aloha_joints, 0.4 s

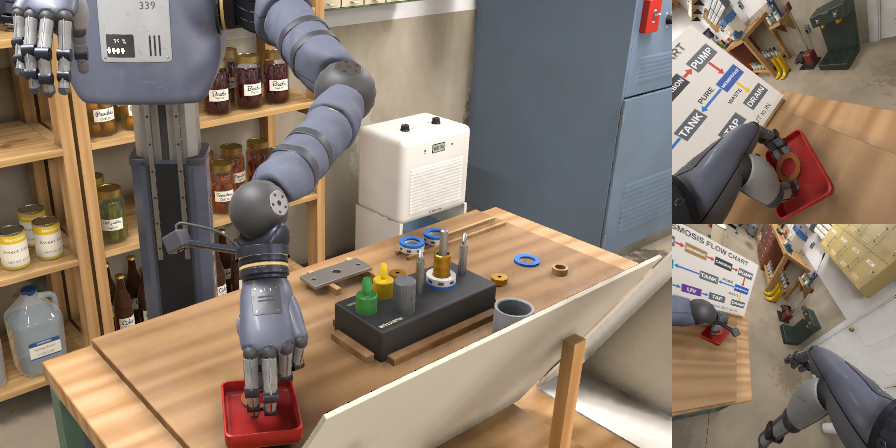R joints 113 21 -87 105 -104 91 -96, 507 -5 1224, 0 0 -100, 100 0 0, 96, tips 15 -12 123, 21 106 124, 4 106 125, -13 107 122, -28 104 102. L joints 70 27 -84 53 50 -48 48, 737 236 890, 0 0 -100, -99 -13 0, 37, tips 16 -20 124, 24 -72 126, 6 -72 125, -10 -43 56, -22 -42 51. Torso joints 764. Base. Camera 1510 294 1445, -92 4 -40, 4 100 0
[1.217, 0.467, -1.466, 0.929, 0.873, -0.843, 0.836, 0.38, 0.016, -0.020, 0.124, 0.024, -0.072, 0.126, 0.006, -0.072, 0.125, -0.010, -0.043, 0.056, -0.022, -0.042, 0.051, 1.964, 0.371, -1.522, 1.839, -1.808, 1.591, -1.682, 1.00, 0.015, -0.012, 0.123, 0.021, 0.106, 0.124, 0.004, 0.106, 0.125, -0.013, 0.107, 0.122, -0.028, 0.104, 0.102, 0.764, 0.000, 0.000, 0.000]

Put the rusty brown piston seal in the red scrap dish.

[1.191, 0.446, -1.464, 0.883, 0.860, -0.808, 0.834, 0.23, 0.017, -0.035, 0.121, 0.023, -0.064, 0.124, 0.006, -0.065, 0.123, -0.010, -0.043, 0.056, -0.022, -0.042, 0.051, 1.964, 0.370, -1.522, 1.838, -1.808, 1.591, -1.682, 1.00, 0.015, -0.012, 0.123, 0.021, 0.106, 0.124, 0.004, 0.106, 0.125, -0.013, 0.107, 0.122, -0.028, 0.104, 0.102, 0.764, 0.000, 0.000, 0.000]
